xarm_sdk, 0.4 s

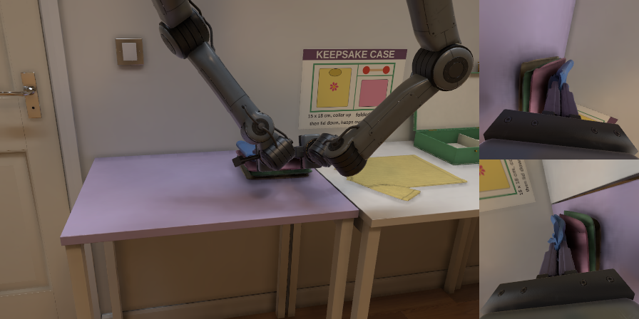R 367 -208 82, 94 -1 -34, -34 0 -94, 8. L 368 -78 83, 94 -1 -34, 34 0 94, 7. Base. Camera -693 200 455, 92 -19 -33, -20 -98 1
right.set_servo_cartesian([366.9, -207.9, 82.4, -109.8, -0.2, -90.8])
right.set_gripper_position(76)
left.set_servo_cartesian([367.6, -78.4, 82.6, 109.7, 0.1, 89.5])
left.set_gripper_position(61)
base.move(0.0, 0.0, 0.0)

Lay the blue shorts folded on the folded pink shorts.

right.set_servo_cartesian([361.6, -207.7, 69.9, -110.6, -0.1, -90.9])
right.set_gripper_position(46)
left.set_servo_cartesian([362.3, -78.3, 69.7, 110.4, -0.1, 89.5])
left.set_gripper_position(45)
base.move(0.0, 0.2, 0.0)
